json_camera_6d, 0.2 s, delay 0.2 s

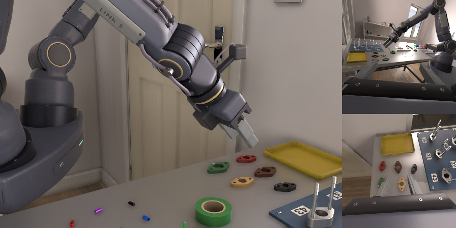R 136 43 686, 55 63 54, 52 25 -82, 44. L 14 -140 1040, 2 36 -93, -99 -10 -6, 110. Camera 344, 0 -96 -29
{"right": {"position": [0.136, 0.043, 0.686], "rotation": [0.654, -0.733, 0.186, 0.517, 0.254, -0.818], "gripper": 0.044}, "left": {"position": [0.014, -0.140, 1.040], "rotation": [0.116, -0.928, -0.355, -0.993, -0.100, -0.064], "gripper": 0.110}}

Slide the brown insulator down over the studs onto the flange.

{"right": {"position": [0.189, 0.078, 0.737], "rotation": [0.711, -0.660, 0.243, 0.512, 0.249, -0.822], "gripper": 0.044}, "left": {"position": [0.014, -0.140, 1.041], "rotation": [0.115, -0.928, -0.354, -0.993, -0.099, -0.063], "gripper": 0.110}}
